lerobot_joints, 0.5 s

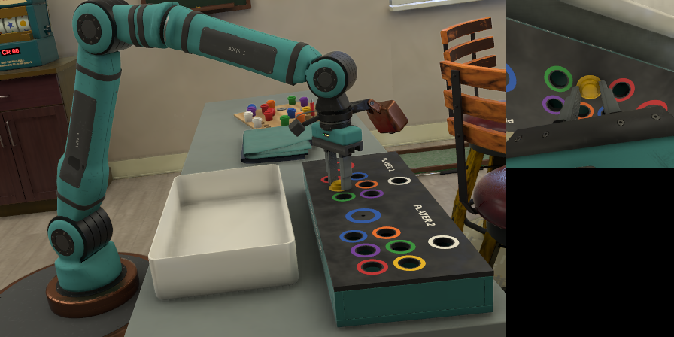R joints 34 19 90 0 71 -54, 695 -432 826, 0 0 -100, -34 94 0, 33. Base. Camera 393 -1473 1238, 11 94 -32, 98 -16 -12
{"j1.pos": 34.2, "j2.pos": 18.7, "j3.pos": 90.4, "j4.pos": -0.3, "j5.pos": 70.9, "j6.pos": -54.0, "grip.pos": 30, "forward.pos": 0.0, "left.pos": 0.0, "turn_left.pos": 0.0}

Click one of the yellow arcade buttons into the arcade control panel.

{"j1.pos": 34.3, "j2.pos": 18.3, "j3.pos": 90.3, "j4.pos": 0.2, "j5.pos": 71.3, "j6.pos": -54.3, "grip.pos": 40, "forward.pos": 0.0, "left.pos": 0.0, "turn_left.pos": 0.0}
